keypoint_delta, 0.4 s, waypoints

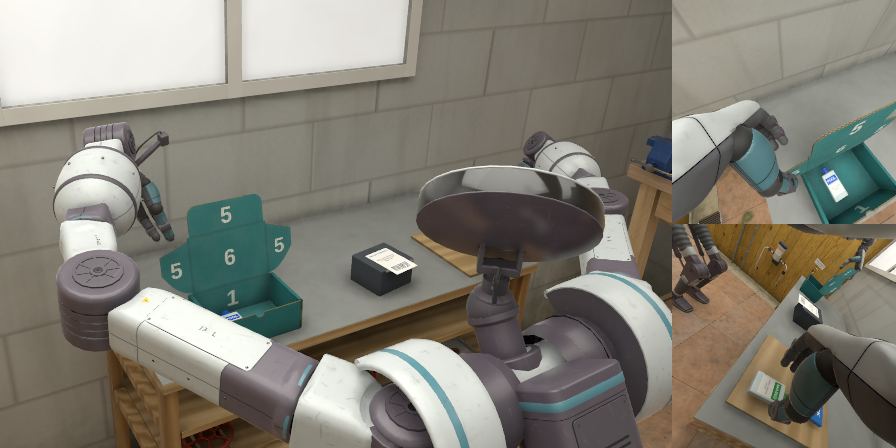R 505 882 1775, -6 99 12, -84 1 -54, 66, tips 21 15 153, 30 101 155, 6 101 155. L -339 731 1390, 48 87 -12, 42 -35 -84, 55, tips 21 -21 153, 30 -95 155, 6 -96 155. Base. Camera 1784, 2 45 89, 100 -5 0

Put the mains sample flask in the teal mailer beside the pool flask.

R499553495507500500497501500t500500500i500500500m500500500 L500501501502498495498501503t500500500i500500500m500500500 B500500500
